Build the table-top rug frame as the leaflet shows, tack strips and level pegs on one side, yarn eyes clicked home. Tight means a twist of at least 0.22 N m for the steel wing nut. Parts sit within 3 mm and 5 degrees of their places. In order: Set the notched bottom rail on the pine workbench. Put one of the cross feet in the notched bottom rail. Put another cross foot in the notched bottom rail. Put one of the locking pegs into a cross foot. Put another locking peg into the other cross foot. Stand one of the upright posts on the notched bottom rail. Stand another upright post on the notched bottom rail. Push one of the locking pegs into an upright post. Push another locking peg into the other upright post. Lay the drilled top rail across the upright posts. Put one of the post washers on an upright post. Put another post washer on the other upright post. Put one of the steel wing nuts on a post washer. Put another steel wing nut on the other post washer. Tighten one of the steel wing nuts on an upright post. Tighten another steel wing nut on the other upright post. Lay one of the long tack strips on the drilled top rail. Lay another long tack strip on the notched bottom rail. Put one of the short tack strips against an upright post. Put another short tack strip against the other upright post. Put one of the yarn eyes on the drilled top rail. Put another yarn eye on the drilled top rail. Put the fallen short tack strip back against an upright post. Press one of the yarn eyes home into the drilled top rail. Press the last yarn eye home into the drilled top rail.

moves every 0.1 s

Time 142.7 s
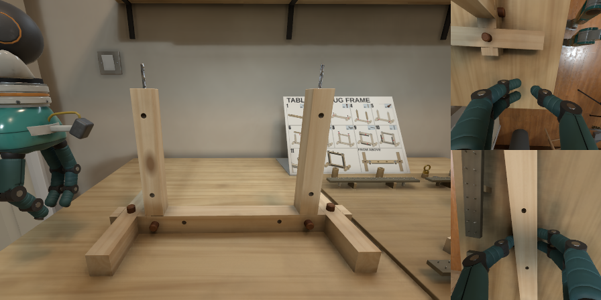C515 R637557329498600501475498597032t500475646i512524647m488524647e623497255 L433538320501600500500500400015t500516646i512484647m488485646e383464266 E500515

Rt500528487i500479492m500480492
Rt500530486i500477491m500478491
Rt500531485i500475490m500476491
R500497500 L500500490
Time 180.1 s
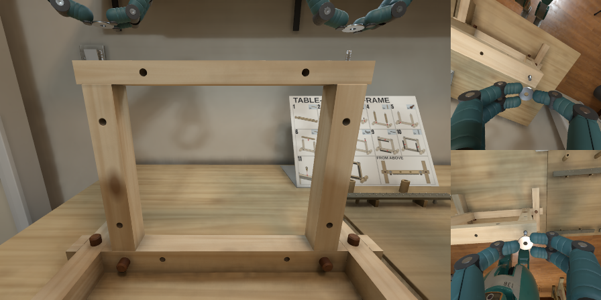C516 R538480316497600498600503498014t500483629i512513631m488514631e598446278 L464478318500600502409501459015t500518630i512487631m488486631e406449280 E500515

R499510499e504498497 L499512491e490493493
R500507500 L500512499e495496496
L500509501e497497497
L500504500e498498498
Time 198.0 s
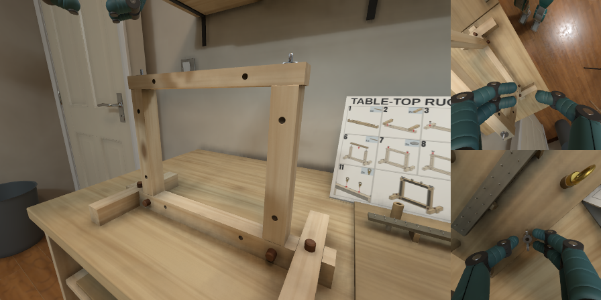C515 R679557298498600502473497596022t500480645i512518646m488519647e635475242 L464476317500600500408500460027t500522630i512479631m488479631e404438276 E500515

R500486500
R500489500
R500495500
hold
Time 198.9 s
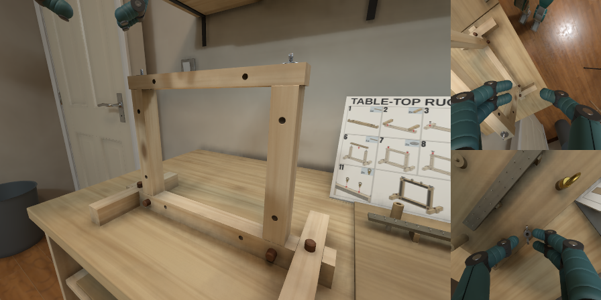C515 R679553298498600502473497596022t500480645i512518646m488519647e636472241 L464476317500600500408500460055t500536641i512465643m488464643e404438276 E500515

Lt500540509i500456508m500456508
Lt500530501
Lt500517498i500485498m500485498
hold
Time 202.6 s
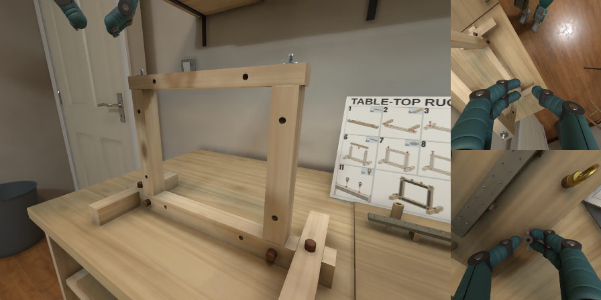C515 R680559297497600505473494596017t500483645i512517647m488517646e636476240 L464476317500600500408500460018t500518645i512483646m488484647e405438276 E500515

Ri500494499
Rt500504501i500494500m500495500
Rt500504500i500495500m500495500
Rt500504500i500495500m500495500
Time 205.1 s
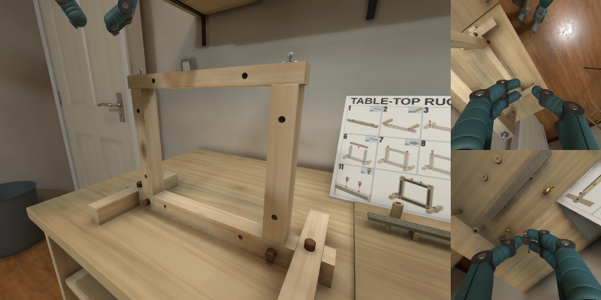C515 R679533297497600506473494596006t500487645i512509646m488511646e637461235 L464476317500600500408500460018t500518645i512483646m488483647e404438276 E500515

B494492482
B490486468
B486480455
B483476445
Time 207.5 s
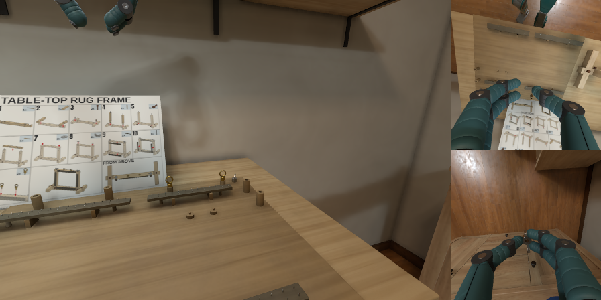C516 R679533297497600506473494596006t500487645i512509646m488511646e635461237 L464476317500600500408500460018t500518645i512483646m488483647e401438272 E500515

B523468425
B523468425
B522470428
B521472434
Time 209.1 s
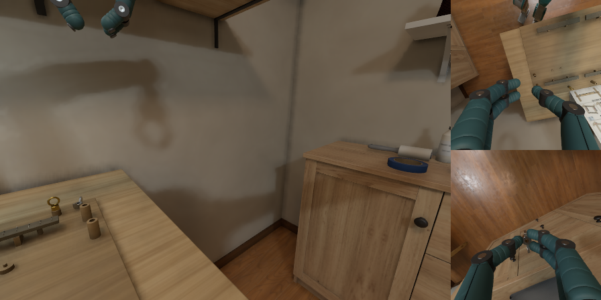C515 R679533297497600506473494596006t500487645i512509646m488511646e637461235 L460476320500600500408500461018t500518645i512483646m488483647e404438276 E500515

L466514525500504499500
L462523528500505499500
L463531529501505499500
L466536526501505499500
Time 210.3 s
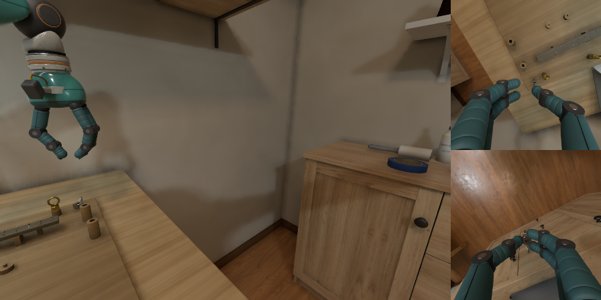C515 R679533297497600506473494596006t500487645i512509646m488511646e637461235 L422528349504600500403504478018t500518645i512483646m488483647e396465277 E500515

L480550515501503500500
L482550514501502500500
Rt500504499i500497499m500494498 L485543512501502500500
L489533509
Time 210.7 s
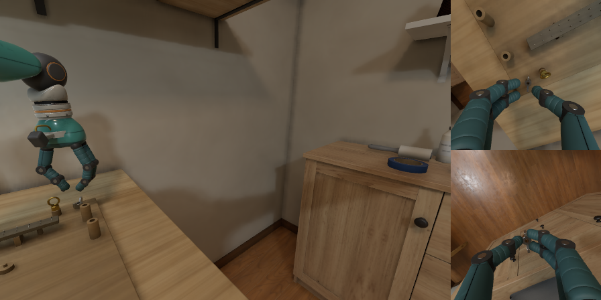C516 R679533297497600506473494596007t500486645i512509646m488511646e637461235 L415548355505600501402505481018t500518645i512483646m488483647e401477281 E500515

L494517505e507507504
L498505501e502499501
hold
hold
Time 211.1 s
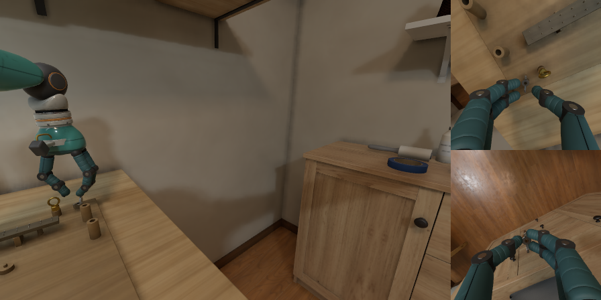C515 R679533297497600506473494596007t500486646i512509646m488511646e637461235 L414551355504600501402504481018t500518645i512483646m488483647e403479282 E500515

hold
hold
L500507501
L500515502
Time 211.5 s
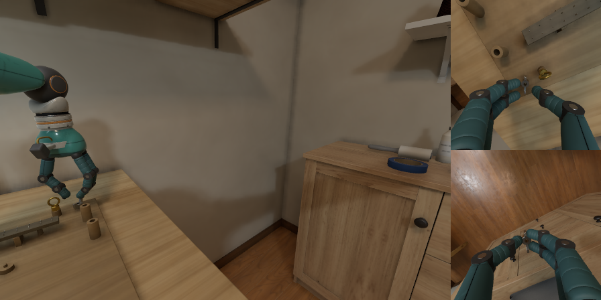C515 R679533297497600506473494596007t500486646i512509646m488511646e637461235 L414553356504600501402504481018t500518645i512483646m488483647e403479282 E500515

L501517501
L500514501
L500511500
L500508500
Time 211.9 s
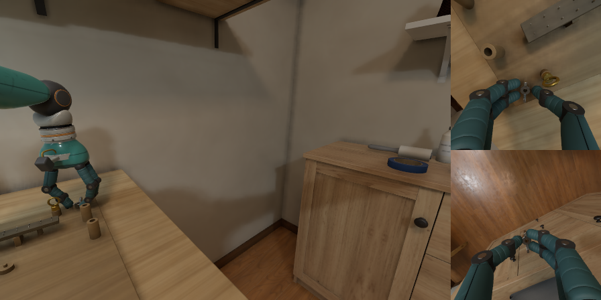C515 R679533297497600506473494596007t500486646i512509646m488511646e637461235 L414559356504600501402504481018t500518645i512483646m488483647e406483282 E500515

hold
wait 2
Lt500501501
Rt500506497i500498499m500495498 Lt500497501i500504500m500504500
Li500505500m500505500
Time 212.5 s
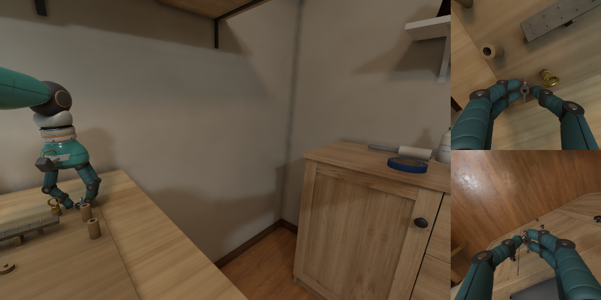C515 R679533297497600506473494596007t500486646i512509646m488511646e637462235 L414559356504600501402504481017t500517645i512483646m488484647e406484283 E500515

Lt500496500m500505500
L501503500t500495500i500505500m500505500
Lt500495500i500505500m500506500
Lt500499500i500505500m500506500
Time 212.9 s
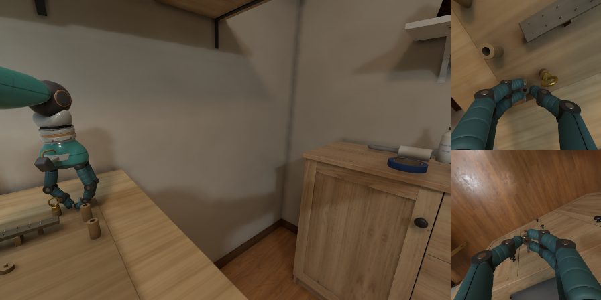C515 R679533297497600506473494596006t500487645i512509646m488511646e637462235 L414559356504600501402504481008t500514646i512489647m488489647e406483283 E500515

Lt500497499i500502499m500502499
Lt500493497i500503498m500503498
L501503500t500490496i500505497m500505497
L501501500
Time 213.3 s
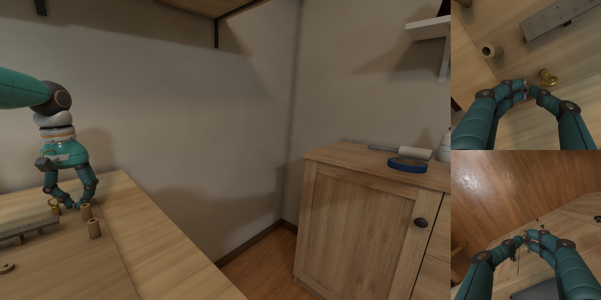C515 R679533297497600506473494596006t500487645i512509646m488511646e637462235 L414559356504600501402504481007t500514645i512489646m488491647e406483283 E500515

L501497500i500506498
L501486500499500499500
L501473500500499499500m500506498
L505462500500494500500t500493498m500505498
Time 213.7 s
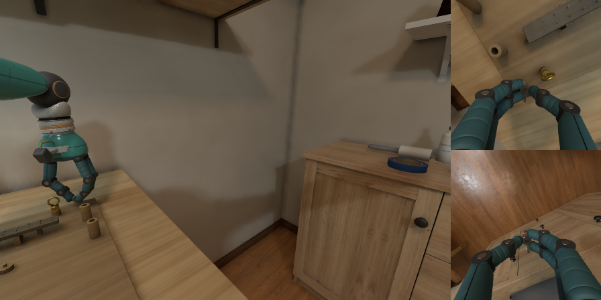C516 R679533297497600506473494596006t500487645i512509646m488511646e637461235 L414553356505600501402505481006t500513645i512489647m488491647e404480282 E500515

L511456499500487500500t500494498i500505498m500504498
L520450500500477500500e495470499
L525447499500470500500
L528446499499466500500
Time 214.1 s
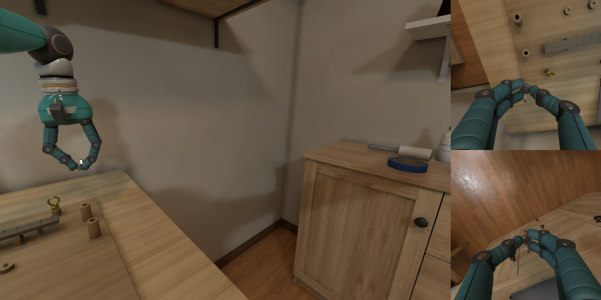C515 R679533297497600506473494596006t500487645i512509646m488511646e637461235 L422531356504600502413505451006t500513645i512489647m488491647e402468282 E500515

L527447499499466500500
L524455499500471500500t500493497i500506498m500505498
L518466500500478500500t500492497
L510481500500488500500
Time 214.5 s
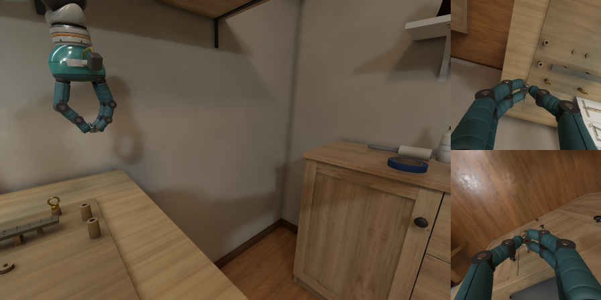C515 R679533297497600506473494596006t500487645i512509646m488511646e637461235 L431513355503600504438505421006t500513645i512489647m488491646e405459283 E500515

hold
Li500507497
Lt500494498i500506498
Rt500504499 Lm500504499
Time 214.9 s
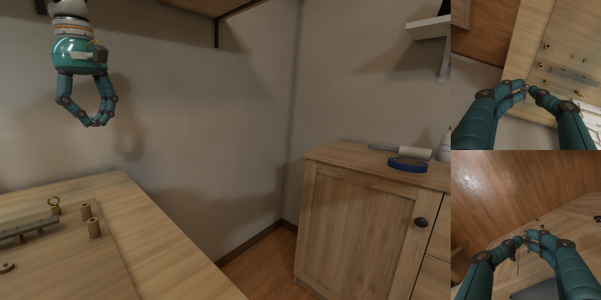C515 R679533297497600506473494596006t500487645i512509646m488511646e637461235 L433510355503600504444504418006t500513645i512489647m488491646e406458283 E500515

Li500505498
hold
L500501500
Rt500506498i500497499m500494498
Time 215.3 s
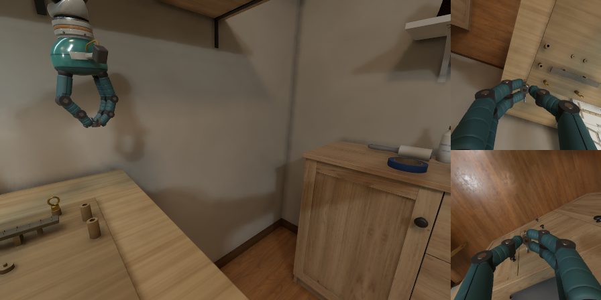C515 R679533297497600506473494596007t500486645i512509646m488511646e637461235 L433510355503600504444504418006t500513646i512489647m488490647e406458283 E500515

hold
hold
Rt500506498i500496499 B499501501
Rm500493497 B496504503
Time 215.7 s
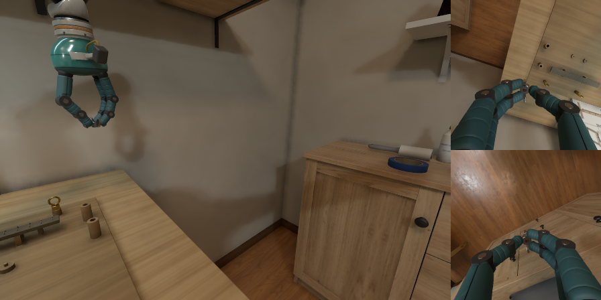C516 R679533297497600506473494596006t500487645i512509646m488511646e637461235 L433510355503600504443504418006t500513646i512489647m488490647e406458283 E500515

B492509506
B489513510
B485517514
B481521516
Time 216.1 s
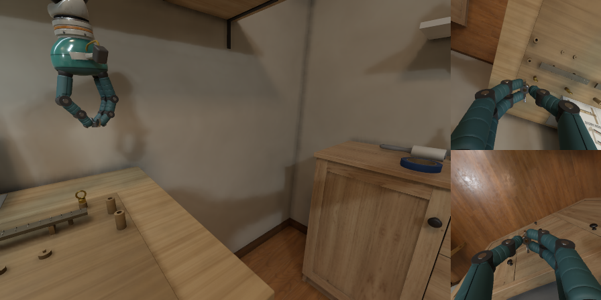C516 R679533297497600506473494596006t500486645i512509647m488511646e638461235 L433510355503600503443504418006t500513646i512489647m488490647e407458284 E500515

B478525519
B475528521
B473531523
L499500499 B471533525
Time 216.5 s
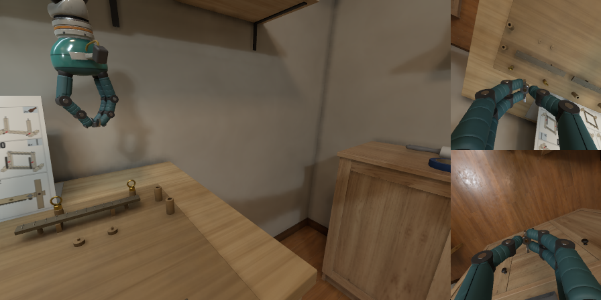C515 R679533297497600506473494596006t500486645i512509647m488511646e639461235 L433510355503600504443504418006t500513646i512489647m488490647e408458285 E500515

B469534527
B467535528
B467536528
B467537528
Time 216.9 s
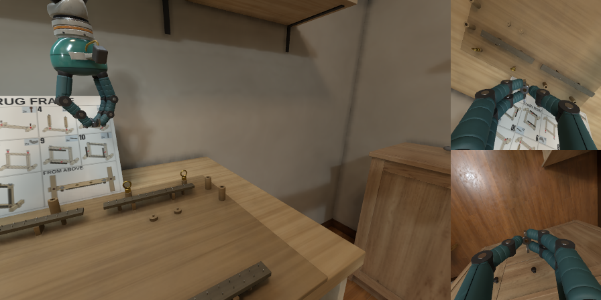C515 R679533297497600506473494596006t500486645i512509647m488511646e639461235 L433510355503600504444505418006t500513646i512489647m488490647e408458286 E500515

B467537528
B468536528
B469534527
B471532525
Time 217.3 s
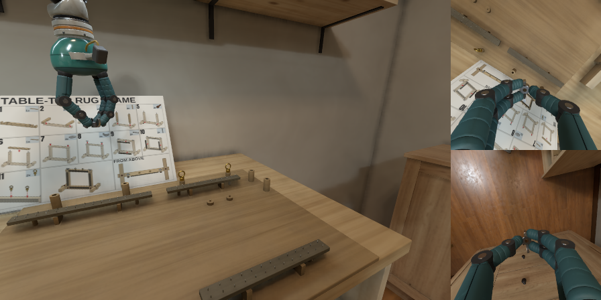C515 R679533297497600506473494596006t500486645i512509647m488511646e637461235 L433510355503600504443505418006t500513646i512489647m488490647e406458283 E500515

B473530523
B475527521
B479524518
B482520516
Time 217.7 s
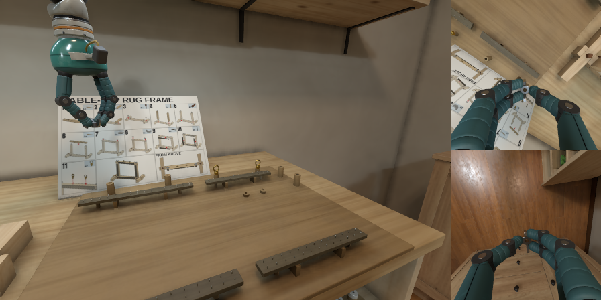C515 R679533297497600506473494596006t500486645i512509647m488511646e637461235 L433510355503600504443505418006t500513646i512489647m488490647e406458283 E500515

B486516513
B489512510
B493508506
B497504503
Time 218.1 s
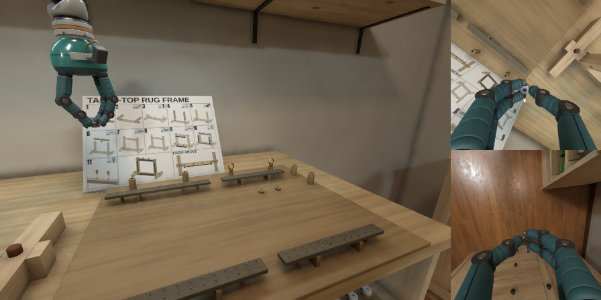C515 R679533297497600506473494596006t500486645i512509647m488511646e637461235 L433510355503600504443505418006t500513646i512489647m488490647e406458283 E500515

B499502501
B500504502
B500508504
B500512507
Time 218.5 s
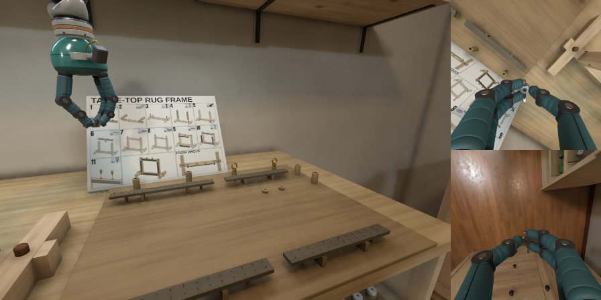C515 R679533297497600506473494596006t500486645i512509647m488511646e637461234 L433510355502600504443504418006t500513646i512489647m488490647e406458283 E500515

Rt500507497i500497499m500494498 B500516509
B499519511
B499522513
B499525514
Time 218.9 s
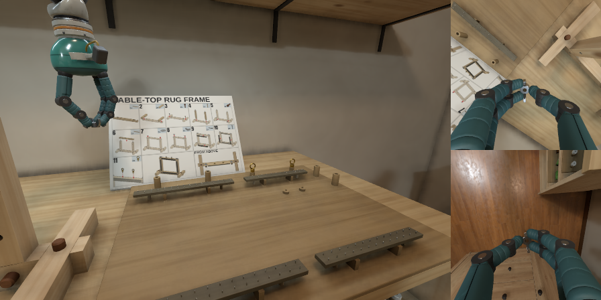C515 R679533297497600506473494596006t500487645i512509647m488511646e638461234 L433510355503600504443504418006t500513646i512489647m488490647e407458283 E500515

B499528516
Rt500505498m500494498 B499530517
B499532519
B499534520
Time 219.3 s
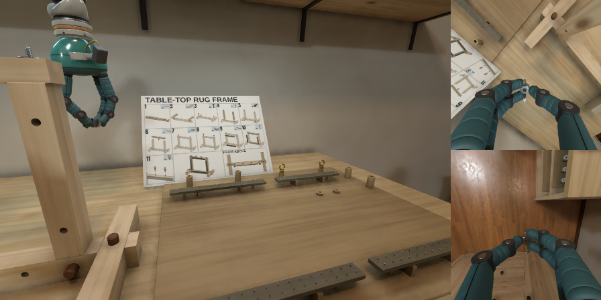C515 R679533297497600506473494596006t500487645i512509647m488511646e639461234 L433510355503600504443504418006t500513646i512489647m488490647e408458284 E500515

B499535521
B499537521
B499538522
B499538522
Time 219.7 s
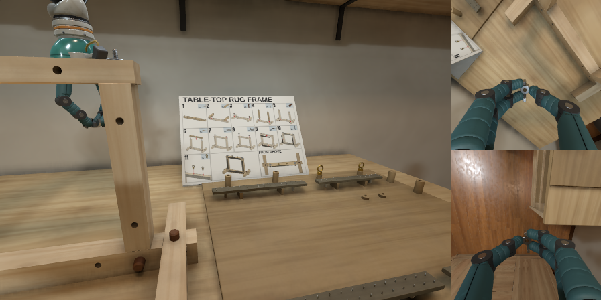C515 R679533297497600506473494596006t500487645i512509647m488511646e639461234 L433510355503600504443504418006t500513646i512489647m488490647e408458284 E500515

B499539522
B499539522
B498538522
B498537522
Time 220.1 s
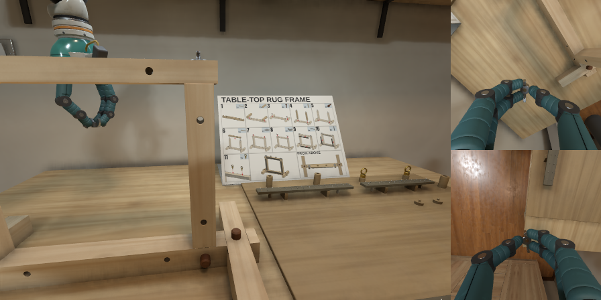C516 R679533297497600505473494596006t500487645i512509647m488511646e637461235 L433510355503600504443504418006t500513646i512489647m488490647e406458283 E500515

B499535521
B499534520
B499533519
B499531518
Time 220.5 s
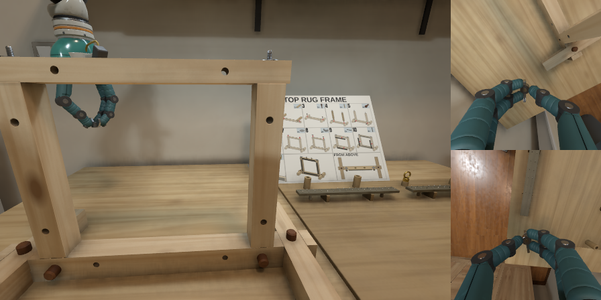C516 R679533297497600505473494596006t500487645i512509647m488511646e639461234 L433510355503600504443504418006t500513646i512489647m488490647e408458283 E500515

Li500506497m500505497 B499528516
B499525515
B500522513
B500519511
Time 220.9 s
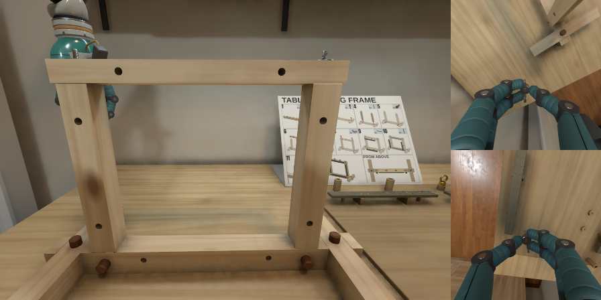C515 R679533297497600506473494596006t500487645i512509647m488511646e637461235 L433510355503600504443505418006t500513646i512489646m488491646e406458283 E500515

B500516509
B499513508
B500509505
B500506503
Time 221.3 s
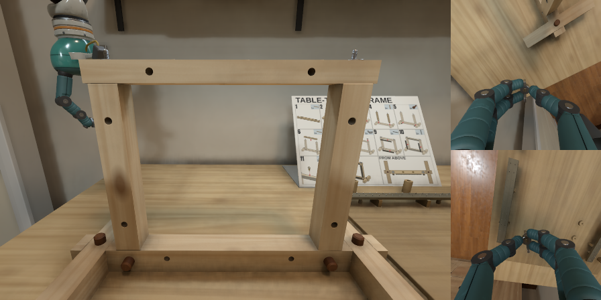C515 R679533297497600506473494596006t500487645i512509647m488511646e638461235 L433510355503600504443505418006t500513646i512489646m488491646e406458283 E500515

hold
hold
hold
R486494502500495500500 L506488493500496500500t500493497i500506498m500504499
